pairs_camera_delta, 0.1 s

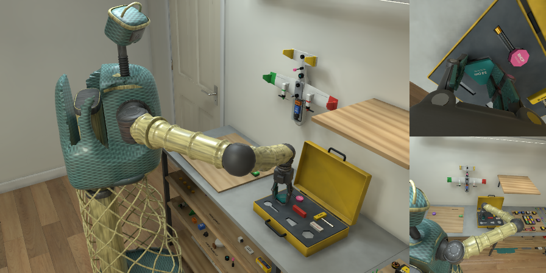R 366 279 1832, 2 89 46, 87 21 -44, 52. Base. Camera 1188, -2 -89 -46

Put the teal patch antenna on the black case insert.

position x=+1 y=+10 z=+4 rotation rx=+0.1 ry=+0.1 rz=-0.1 grip=-10 | base forward=+0 left=+0 turn_left=+0.0
